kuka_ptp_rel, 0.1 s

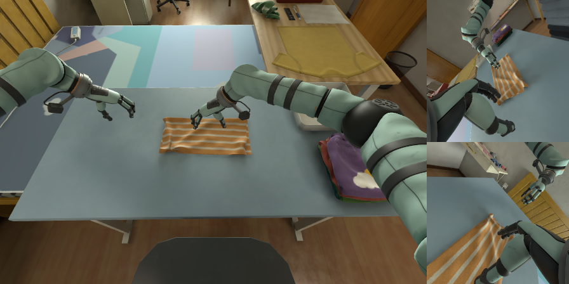R joints 74 30 -70 70 117 -62 -29, 525 15 867, 1 -1 -100, 0 100 -1, 81, tips 12 -10 103, 18 88 105, 3 89 105. L joints 55 69 -51 84 133 -74 -38, 520 291 922, 0 0 -100, -26 97 0, 50, tips 12 -8 104, 18 -71 105, 4 -70 106. Torso joints 257. Base. Head 0 50. Camera 127 1 1371, 55 0 -83, 0 -100 0

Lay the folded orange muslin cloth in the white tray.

R: PTP_REL {A1 -0.03, A2 -1.06, A3 0.17, A4 -1.75, A5 0.18, A6 -0.17, A7 -0.87}
